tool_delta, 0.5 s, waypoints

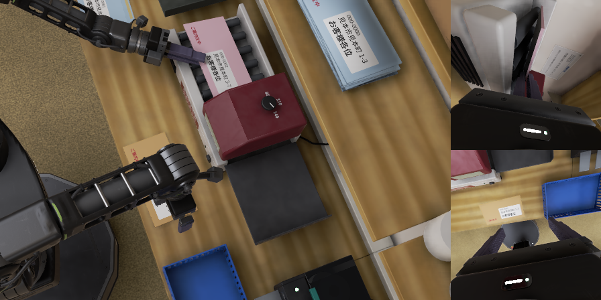R 14 1235 296, 0 100 0, 41 0 -91, 110. L 77 1390 726, 97 14 -17, 16 -99 6, 7. Camera 2302, 10 94 32, 99 -10 0

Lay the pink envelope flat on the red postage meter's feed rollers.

R500500500 L500504501510499495516
